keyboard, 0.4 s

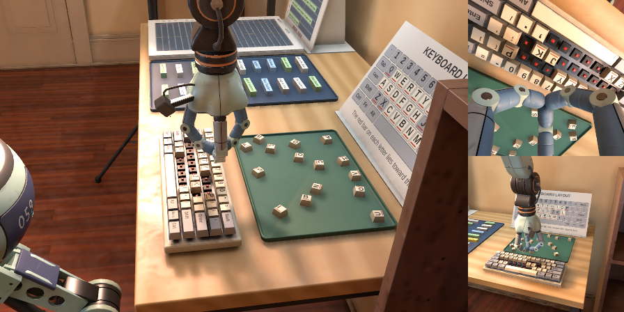R -21 415 634, 0 100 0, -15 0 99, 1, tips 0 -10 132, 7 3 131, -8 4 132. Base. Camera 480, 1 55 84, 100 -1 0

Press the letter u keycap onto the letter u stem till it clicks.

> d91 r5 s33 e2 z29 thumb 0 -6 1 index 6 3 0 middle -6 3 0
